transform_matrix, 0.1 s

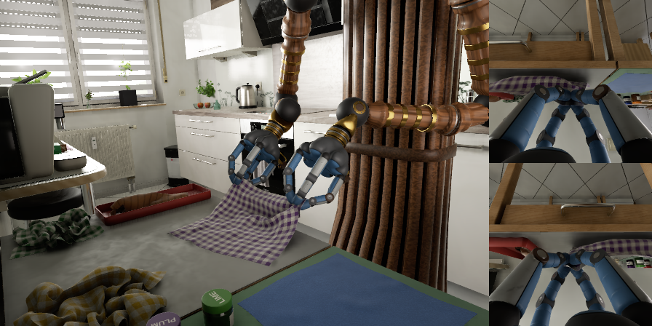R 464 -147 832, 74 -1 -68, 48 70 52, 5, tips 0 -13 175, 10 -2 174, -2 12 174, -12 1 174. L 466 94 832, 74 0 -67, -47 71 -52, 5, tips 0 14 176, 13 2 174, -1 -11 174, -12 -1 174. Base. Camera 1007 630 1100, -58 -79 -22, -80 60 -5
right matrix: -0.474 0.484 0.735 0.464 0.711 0.704 -0.006 -0.147 -0.520 0.520 -0.678 0.832; gripper: 0.005; thumb: 0.000 -0.013 0.175; index: 0.010 -0.002 0.174; middle: -0.002 0.012 0.174; ring: -0.012 0.001 0.174
left matrix: -0.480 -0.472 0.739 0.466 -0.704 0.710 -0.004 0.094 -0.523 -0.523 -0.673 0.832; gripper: 0.005; thumb: 0.000 0.014 0.176; index: 0.013 0.002 0.174; middle: -0.001 -0.011 0.174; ring: -0.012 -0.001 0.174
base: 0.000 0.000 0.000

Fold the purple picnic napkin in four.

right matrix: -0.484 0.495 0.721 0.478 0.710 0.704 -0.007 -0.148 -0.511 0.509 -0.692 0.858; gripper: 0.000; thumb: 0.000 -0.009 0.173; index: 0.003 0.000 0.170; middle: 0.000 0.005 0.170; ring: -0.005 0.000 0.170
left matrix: -0.492 -0.484 0.724 0.480 -0.703 0.711 -0.003 0.095 -0.513 -0.510 -0.690 0.859; gripper: 0.000; thumb: 0.000 0.009 0.173; index: 0.004 0.000 0.169; middle: 0.000 -0.002 0.169; ring: -0.003 0.000 0.169
